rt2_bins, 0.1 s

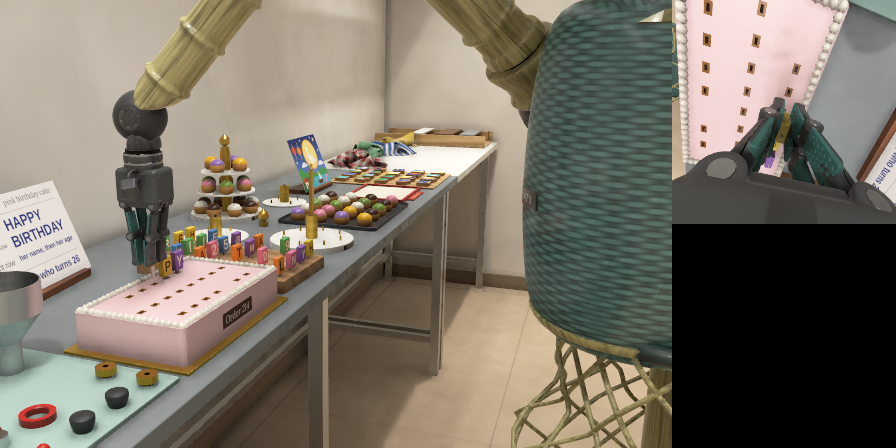R 798 -166 125, 0 0 -100, 92 -40 0, 11. Base. Camera 542 973 447, -5 -97 -23, -100 6 0

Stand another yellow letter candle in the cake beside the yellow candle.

0 128 127 123 128 128 128 254 128 128 128
